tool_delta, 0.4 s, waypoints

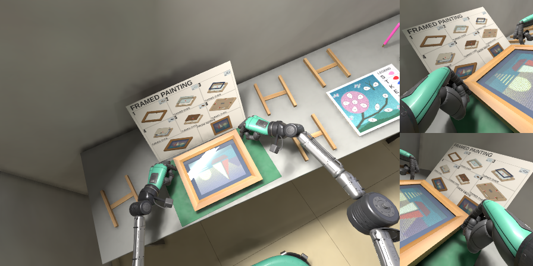R 31 959 389, -49 87 -4, -72 -37 59, 0, tips 21 44 80, 18 43 122, 6 43 74, -10 40 66, -22 39 60. L -250 961 257, 34 87 35, 0 38 -93, 0, tips 21 -44 80, 17 -49 125, 6 -44 74, -10 -40 67, -22 -38 60. Base. Camera 1009, -14 91 39, 99 15 0

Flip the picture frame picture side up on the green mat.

R500495519500501499500t500500500i499503501m500500500r500500500l500500501 L500506518501501500500t500500500i499497501m500500500r500500500l500500501 B500500500
